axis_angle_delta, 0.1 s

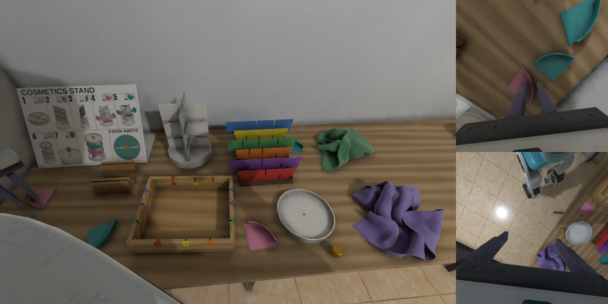R 310 -290 344, 0 0 -100, 58 81 0, 128. L 158 795 30, 0 1 -100, -98 18 0, 27. Base. Camera 143 38 584, 64 33 -69, 46 -89 0

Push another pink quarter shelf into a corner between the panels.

left position: 0.0 0.0 0.0; rotation: -0.18 0.61 -0.77 0.1; gripper: 0.4
base: 0.0 0.0 0.0
